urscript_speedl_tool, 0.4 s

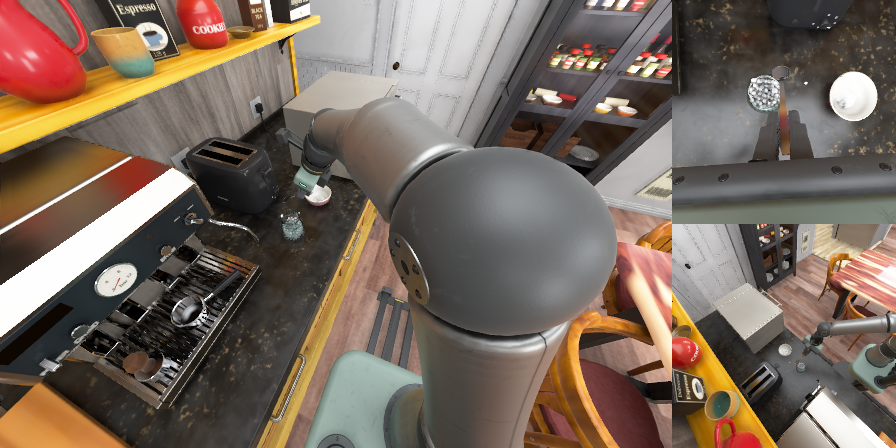R -92 413 464, -35 90 24, 34 -12 93, 9. Base. Camera 1521, 0 76 64, 100 0 0

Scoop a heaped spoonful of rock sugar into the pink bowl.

speedl(in_tool([0.051, -0.089, -0.013, 0.07, -0.47, 0.51]), a=5)
rq_move(255)
set_base([0.000, 0.000, 0.000])
